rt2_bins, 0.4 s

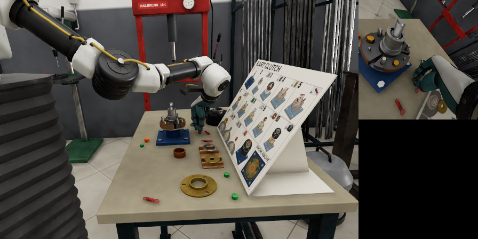R 452 -479 878, 0 0 -100, 64 77 0, 3, tips 16 36 124, 24 54 125, 6 55 125, -10 40 62, -21 39 56. Base. Camera -266 -826 1185, 81 49 -32, 50 -86 -5

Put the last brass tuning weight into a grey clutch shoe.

0 128 130 147 128 128 126 255 128 128 128 128 128 128 128 128 128 128 129 125 128 128 125 128 128 128
